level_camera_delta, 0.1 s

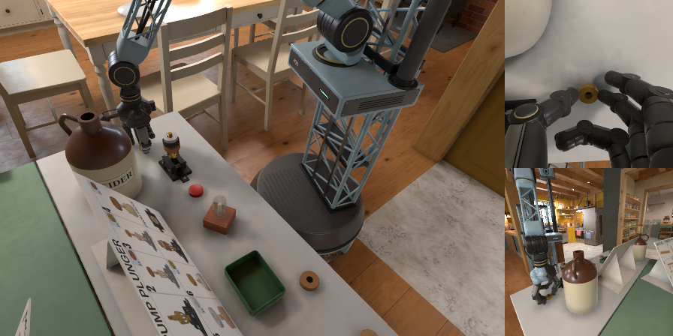R -323 739 808, 1 100 0, -50 0 86, 26, tips 0 -26 177, 30 30 178, 0 23 180, -30 -26 124. Camera 767, 5 72 69, 100 -7 0

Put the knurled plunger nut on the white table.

R500503499500499501485t500508497i500500500m500486495r500500501
